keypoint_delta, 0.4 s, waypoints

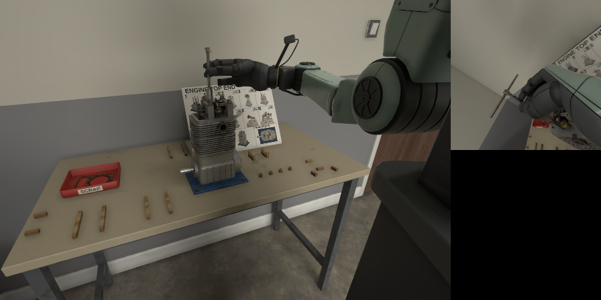R -41 86 669, -90 -1 -43, -43 1 90, 3, tips 20 43 148, 31 65 149, 8 65 149, -14 52 68. Base. Camera 1218, -1 45 90, 100 1 0

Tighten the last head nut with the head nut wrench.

R500501501498499504502499496t501514495i499495498m499490495r500500500 B500500500
